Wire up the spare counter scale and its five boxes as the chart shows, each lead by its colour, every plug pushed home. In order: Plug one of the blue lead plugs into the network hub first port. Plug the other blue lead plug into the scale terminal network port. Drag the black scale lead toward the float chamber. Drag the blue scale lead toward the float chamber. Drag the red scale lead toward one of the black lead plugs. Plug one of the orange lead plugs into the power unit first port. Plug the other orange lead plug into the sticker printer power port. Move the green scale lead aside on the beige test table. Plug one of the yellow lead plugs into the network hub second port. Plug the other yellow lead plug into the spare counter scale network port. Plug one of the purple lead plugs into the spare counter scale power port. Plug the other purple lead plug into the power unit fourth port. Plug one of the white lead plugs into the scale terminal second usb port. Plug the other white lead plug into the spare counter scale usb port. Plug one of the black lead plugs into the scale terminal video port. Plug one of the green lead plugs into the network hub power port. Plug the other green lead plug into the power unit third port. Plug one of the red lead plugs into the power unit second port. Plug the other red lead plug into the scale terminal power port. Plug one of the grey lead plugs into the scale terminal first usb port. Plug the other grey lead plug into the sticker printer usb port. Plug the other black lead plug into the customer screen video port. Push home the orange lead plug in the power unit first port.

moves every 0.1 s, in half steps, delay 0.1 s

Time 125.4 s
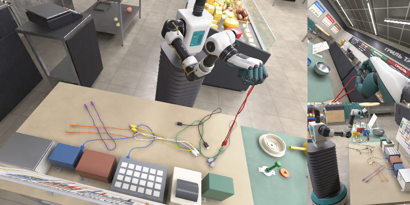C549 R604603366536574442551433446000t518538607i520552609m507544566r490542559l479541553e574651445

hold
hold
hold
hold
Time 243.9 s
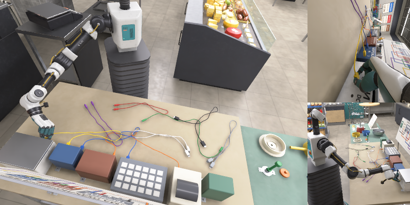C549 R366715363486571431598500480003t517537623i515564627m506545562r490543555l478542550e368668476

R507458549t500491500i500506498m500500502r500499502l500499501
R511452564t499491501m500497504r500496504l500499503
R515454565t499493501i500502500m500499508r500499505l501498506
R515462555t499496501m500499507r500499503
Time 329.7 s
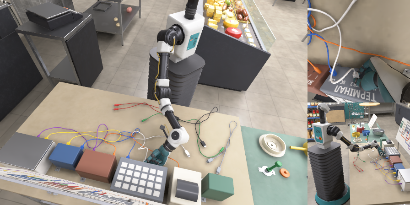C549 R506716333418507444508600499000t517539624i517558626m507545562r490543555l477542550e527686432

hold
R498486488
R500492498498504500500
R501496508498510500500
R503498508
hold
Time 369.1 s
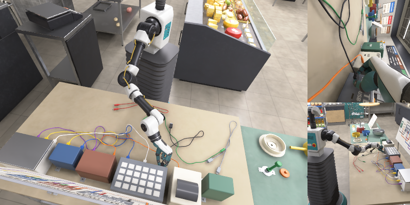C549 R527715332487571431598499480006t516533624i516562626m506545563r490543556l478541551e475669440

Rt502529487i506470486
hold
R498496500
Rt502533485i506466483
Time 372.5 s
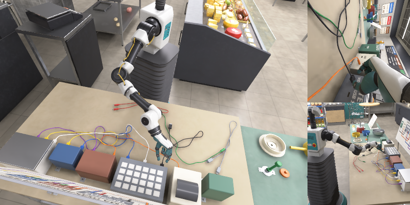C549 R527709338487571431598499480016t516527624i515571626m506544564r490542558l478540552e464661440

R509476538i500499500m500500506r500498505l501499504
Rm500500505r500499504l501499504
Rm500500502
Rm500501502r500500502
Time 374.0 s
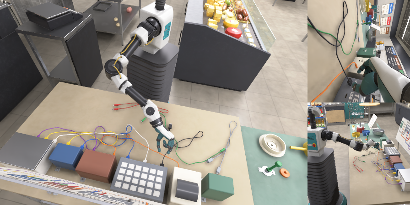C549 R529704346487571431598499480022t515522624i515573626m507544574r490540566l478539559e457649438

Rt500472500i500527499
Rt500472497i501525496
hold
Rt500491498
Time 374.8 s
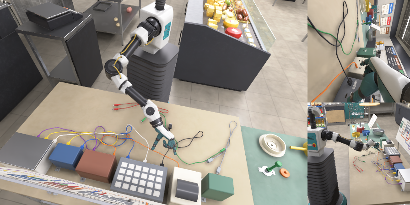C549 R529704346487571431598499480072t515488623i515606624m507544574r490540566l478539559e457649438

R502498512510512497500t500517500
R512502526515516496500t500514497i500487500
R522506542517520496500t500510492i500489492
R532512561519524495500t501511484i500489487
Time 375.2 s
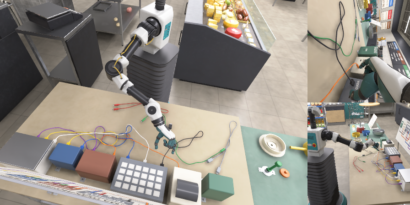C549 R531706351482577439595499470044t515507621i515588624m507544574r490540566l478539559e458653439

R538516572519526493500t501509486i501489484
R541520581521528493500t501511490i502490489
R543520581521528491500t501511497i502490495
R539516570520526491500t501511499i501491499
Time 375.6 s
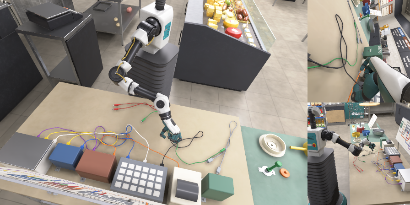C549 R539710367476586456587499452023t517521607i517574608m507544574r490540566l478539559e463668444

R532514557518524490500t501509500i501489500
R521508539516522490500i500495500
R511504524513518492500t500504500i500495500
Rt499498499i500498499
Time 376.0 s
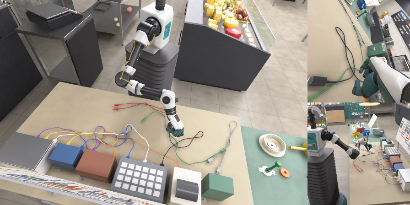C549 R544713376477592469579499438010t518530607i517565608m507544574r490540566l478539559e469677448

R501498504502504498500t500502497i502490496m500500498r500500498l501501498
Rt500501500i500499500m499500500r500500501l501500500
Rt501503501i500501501m500500501r500500501l500500501
Rt501505499i501497499m500500499r500500499l500501500
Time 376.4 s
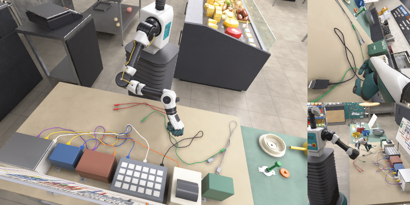C549 R544713376477593471578500437006t517531606i518561607m506544574r490540566l479539559e469677448

Rt500501501i500501501m500500501r500499500l500500501
R502498500r500499500
Rt500498501m500500501r500500501l500500501
Rt500499500
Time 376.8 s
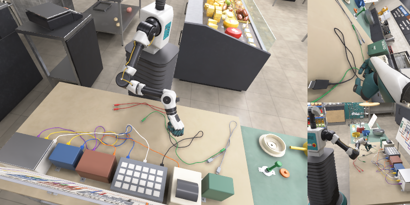C549 R544714376477593471578500437005t518532607i518562608m506544575r490540566l479539560e470677449

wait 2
B497500500
B487501500
B473501500
B460502500
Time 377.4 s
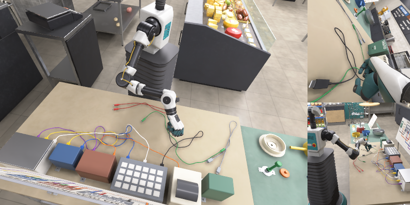C549 R543714377476593471578500437006t518532606i518562608m506544574r490540566l479539560e465677451

B449502499
B441503499
B437503499
R502498500 B438503499
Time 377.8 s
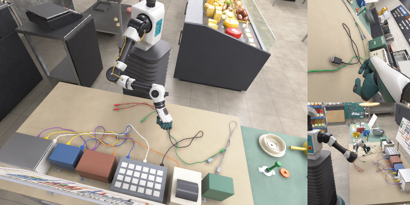C549 R523713390477593471578499437006t518532606i518562608m506544574r490540566l479539560e445677465

B442503499
B448503500
B458502500
B471501499
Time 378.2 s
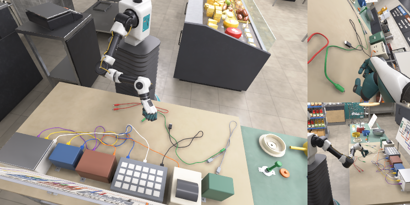C549 R503713404477593471577499437006t518532606i518562608m506544574r490540566l479539560e428677478

B486501499
hold
hold
hold
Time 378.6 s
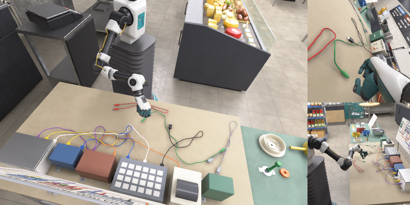C549 R498714406477593471577500437006t518532606i518562608m506544574r490540566l479539560e425678480

hold
hold
hold
hold
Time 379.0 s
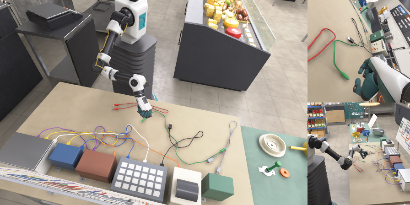C549 R499714406477593471577500437006t518532606i518562608m506544574r490540566l479539560e424677480

hold
R502500502505500497500
R503504505511500491500
R505510509516498488500
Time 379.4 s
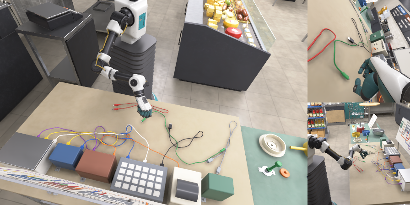C549 R499714407478594473577500437006t518532606i518562608m506544574r490540566l479539560e423676479

R508518513518498486500
R510528516518498484500
R512536518518500486500
R512542518514500490500
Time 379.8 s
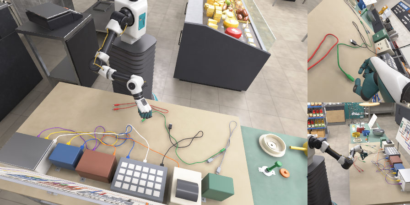C549 R500718409487598483578500438006t518532606i518562608m506544574r490540566l479539560e422674478

R512544516509500493500
R507538511
R503526507
R502512502
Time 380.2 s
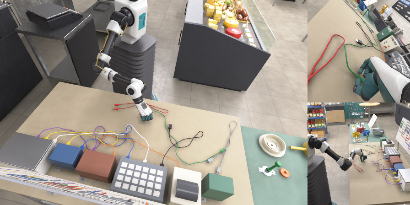C549 R503728412492599491578500437006t518532606i518562608m506544574r490540566l479539560e424679481

hold
Ri499501501
hold
Rt500505500i500496501
R500500502500500500500
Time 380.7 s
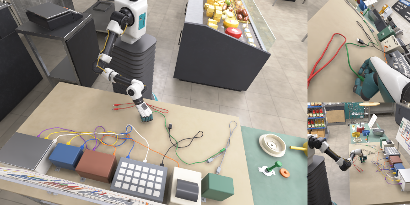C549 R503729412492599490578500438004t518533606i518561607m506544574r490540566l479539560e425681482

Ri501496501
R497502504t500502500i501495500
hold
Rt500497500i499500500
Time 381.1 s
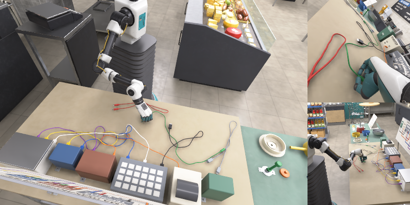C549 R503729412493599490578499438000t518537607i519555607m506544574r490540566l479539560e425680482

Rt500500498i500498499m500500499r500500499l500500499
Rt501504497i501496498m500500497r500500497l500500497
R500500502i501495498l501500497
R499490504m500500497r500500497
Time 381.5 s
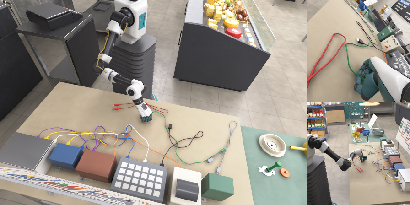C549 R503729412493599490578500438000t518537605i519554606m506544572r490540564l478539558e425681482

R499478504m500500497r500500497l501501498
R500464502i500497499m500500497l501500498
R500454502t500502500i500499500m500500497r500500497l500500498
R500454502t500501500m500500497r500501498l500500498
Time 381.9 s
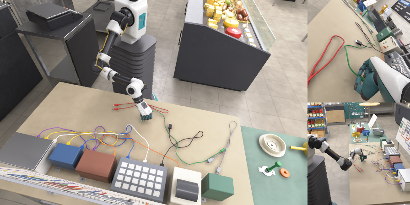C549 R503724412492599490578500437000t518537606i519554607m507544568r490540561l479540555e423677480

R500460502t500502500
R500474502m500500499
Rm500500501
R502496502
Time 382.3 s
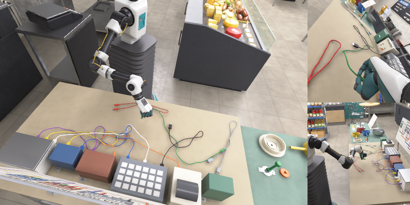C549 R503718412492599490578500437000t518537606i519554607m507544566r490541559l479540554e421672477

hold
R500494502500498500500
R498486500500494502500
R494474497501490504500
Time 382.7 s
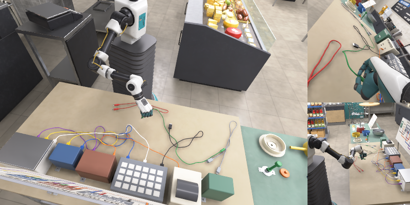C549 R503718412492599490579500438000t518537606i519554607m507544567r490541559l479540554e421672477

R489456494501486506500
R485442494501484506500
R486442496501484508500
R488454496501486506500t500502499i500497499l500500501
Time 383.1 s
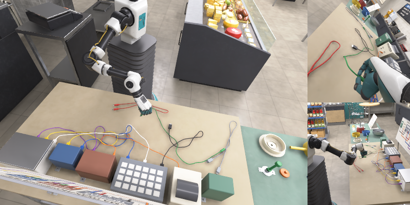C549 R500709410489599490584504446000t518537606i519554607m507544567r490541559l479540554e417660471

R494474499501490504500r500501501
hold
hold
hold
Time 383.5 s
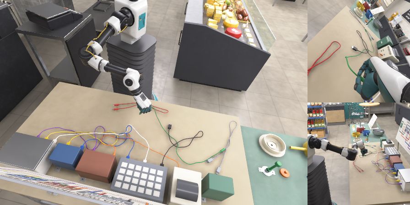C549 R499705410487599490587507451000t518537606i519554608m507544567r490542560l479540555e415648467

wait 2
B499497498
B497491496
B494485493
B492479490
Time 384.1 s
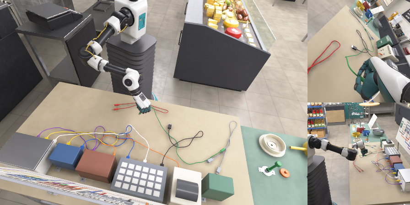C549 R496705408487599490587507451000t518537606i519554608m507544567r490542560l479540555e411648465

B490473487
B488469485
B486465483
B486462481
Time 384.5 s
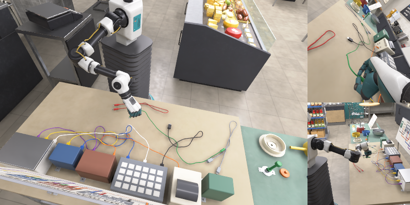C549 R482705401486599491585507448000t518537606i519554608m507544567r490542560l479540555e400648461

B485461480
B484460480
B485460481
B486462481
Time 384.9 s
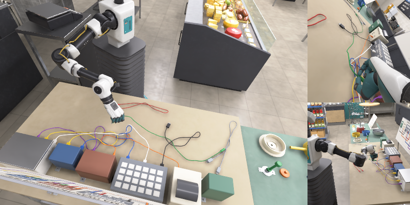C549 R458705390486599492582507443000t518537606i519554608m507544567r490542560l479540555e379648455

B486464482
B487468484
B489472486
B492478489
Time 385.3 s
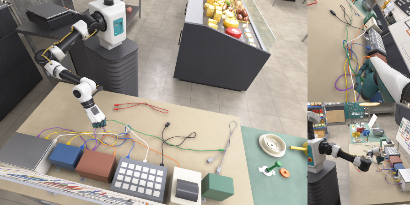C549 R435705382486599492579507439000t518537606i519554608m507544567r490542560l479540555e360648451

B494483492
B496489495
hold
hold
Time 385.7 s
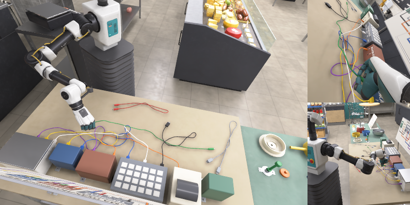C549 R423705378486599493577507437000t518537606i519554608m507544567r490542560l479540555e350648449

hold
hold
hold
hold
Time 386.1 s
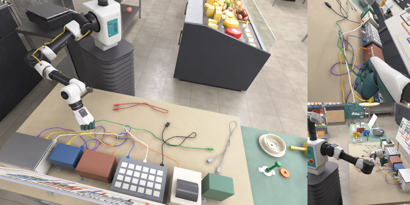C549 R424705378485599493577507437000t518537606i519554608m507544567r490542560l479540555e350648449

hold
hold
hold
R498500502501490504500
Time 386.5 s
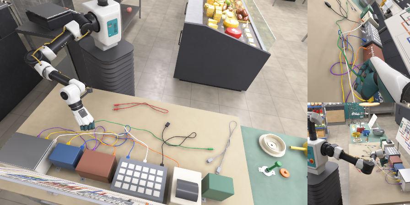C549 R424705378485599493577507437000t518537606i519554608m507544567r490542560l479540555e350648449

R492504499501480508500
R483514492502472512500
R470526486502468514500
R461538476500466516500
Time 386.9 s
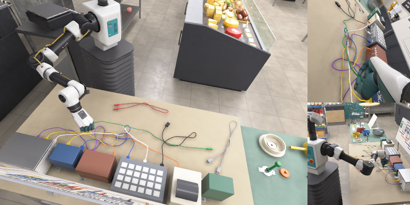C549 R420709376479597491587514452000t518537606i519554608m507544567r490542560l479540555e353654449

R454542465498464516500t500503499
R461540460498466514500
R470536457498468514500r499500499l500500499
R481526463498476512500t501504498i501496498m500500499r499500498l500501499
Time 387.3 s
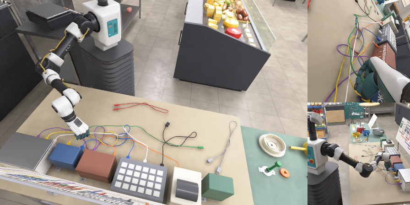C549 R411718367472595484594523473000t517537606i519554608m507544567r490542560l478540555e362664448

R490516472499482508500m500501498l500501498
R494504485r500501498
Rt500502499i500497499
R500496502498500502500m500500501r500500501l501500500
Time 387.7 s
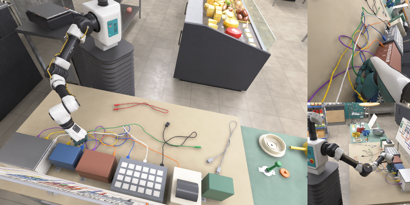C549 R410720363471594482595526481000t518537606i519554608m507545565r490542558l478541553e369668447

Rl501499501
Rm500499502
hold
R500494502
R503492494498500500500
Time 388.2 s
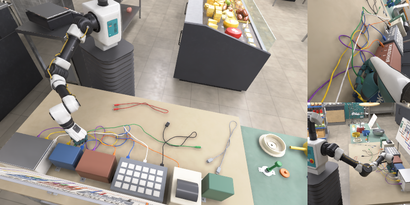C549 R410720363470594481595526481000t518537606i519554608m507544567r490542559l479540554e369668447

R504490486496500499500
R504492486
R499494490
R499496494t500503498
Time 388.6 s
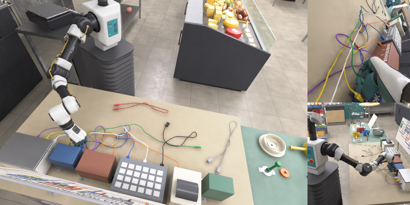C549 R410719360470593480595526481000t518537606i519554608m507544567r490542559l479540554e372668446

R499496494498500500500t500504498i501496498m500500499
R499494496490498503500t500505498m500501498r500500499l500501499
R495494495481496503500i501495497r500501498
R492492497477494505500t501506497m500501498l500501498
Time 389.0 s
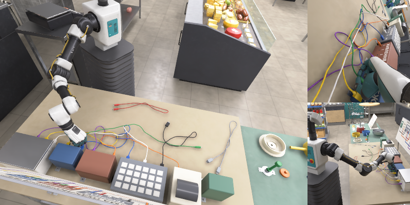C549 R410719359470592474595526481000t518537606i519553608m507544566r490542559l478541553e370669447

R494492497477494505500m500500498r500501498
Rt500506497m500500498
R498496498494498501500i501494497
hold
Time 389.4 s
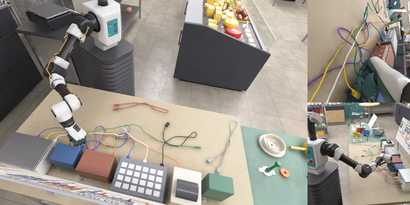C549 R409719358469588464595526481000t518537606i519554608m507545563r490543557l478541552e366668449

hold
R497496493492500503500t500507497i501493496
R495496491485498504500t501511494i502489493
R493494489488498502500t501513493i503488492
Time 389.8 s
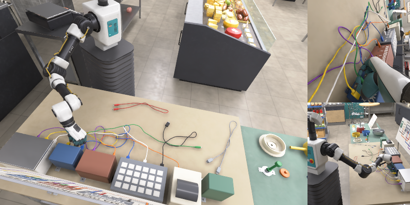C549 R409719358468586460595526481000t518537606i519554608m507545563r490543557l478541552e365668450

R492492485r500500499
R490492482l500501499
R490490482
R494492487498500502500
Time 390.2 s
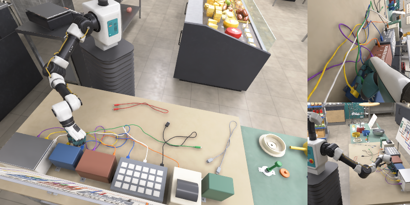C549 R409719357469585458595525481000t518537605i519554608m507545563r490543556l478542551e364668450

hold
hold
R500494500
R505494511
